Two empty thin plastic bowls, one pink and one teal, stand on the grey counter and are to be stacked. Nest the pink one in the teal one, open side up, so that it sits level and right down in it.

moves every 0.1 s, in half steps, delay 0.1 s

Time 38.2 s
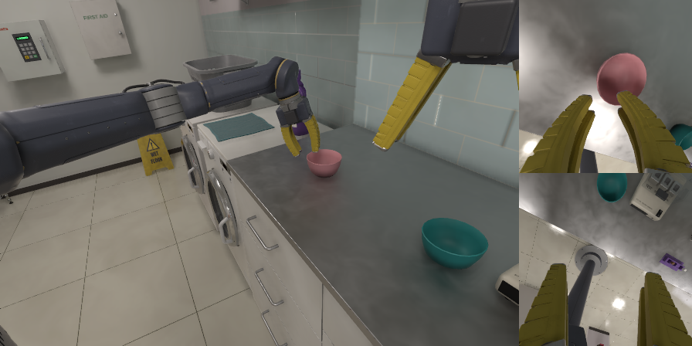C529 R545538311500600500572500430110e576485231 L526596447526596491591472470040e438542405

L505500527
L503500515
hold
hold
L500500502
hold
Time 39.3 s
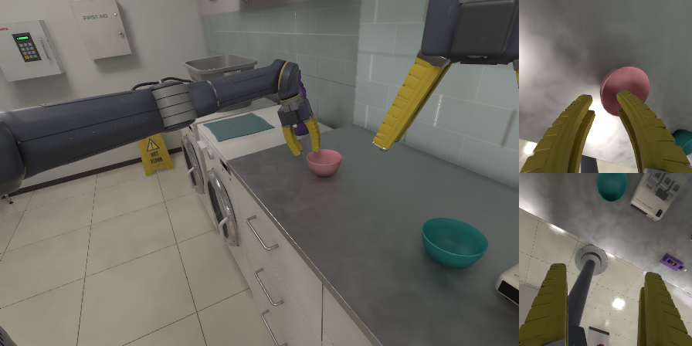C529 R545538311500600500572500430110e576485231 L528601450526596491591472470040e445543402

L502536500
L504522501
L502512498
hold
hold
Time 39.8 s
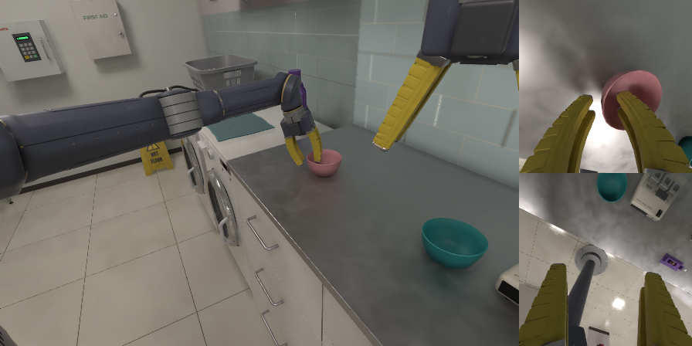C529 R545538311500600500572500430110e576485231 L529608450526596491591472470029e447545400

hold
hold
hold
hold
hold
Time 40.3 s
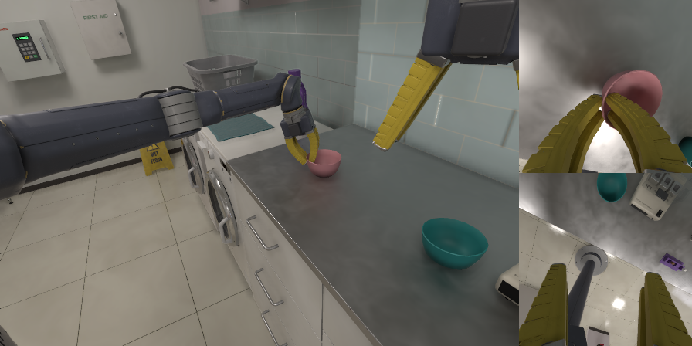C529 R545538311500600500572500430110e576485231 L528608450526596491591472470002e446545401

L503480496
L507458487
L519440465500504500500
L529436443500506500500
L539442422500508500500e495488505
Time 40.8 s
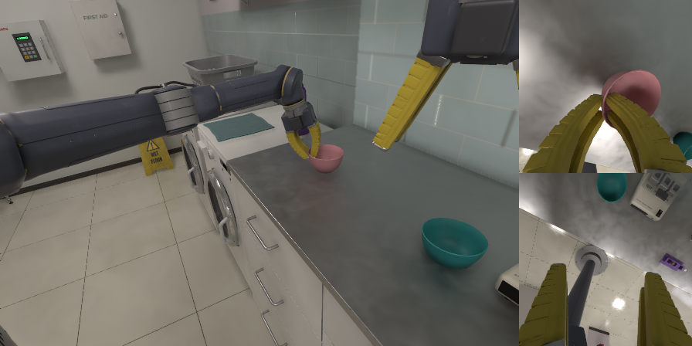C529 R545538311500600500572500430110e576485231 L531599445526596491591472469002e444541403

L544452409500510500500e504494499
L547464403498512500500e516494493
L550468402498514500500e523492488
L548474401498512500500e529496485
L550480400500512500500
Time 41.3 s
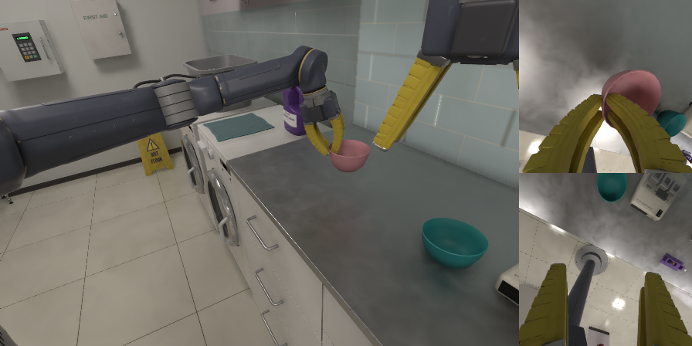C529 R545538311500600500572500430110e576485231 L543588421525596489587473460002e447540401

L550484398500512500500
L550486398498512500500
L550490398498512500500
L550494398498512500500e550504465
L550496398500512500500e552506461
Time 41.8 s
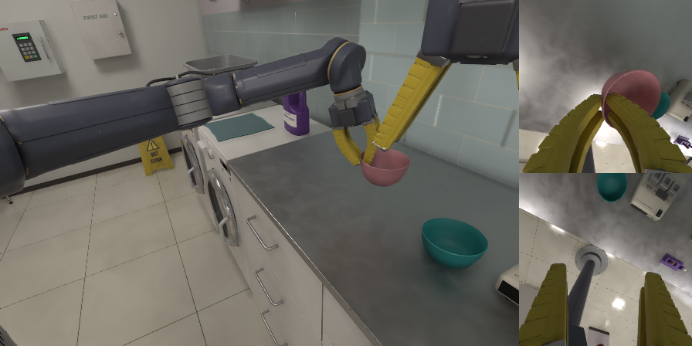C529 R545538311500600500572500430110e576485231 L557584394524596486583473451002e459539394

L550498398500512500500e553504457
L550502400500512500500e554502453
L550506402498512498500
L543510413498510498500
L536514428500506500500
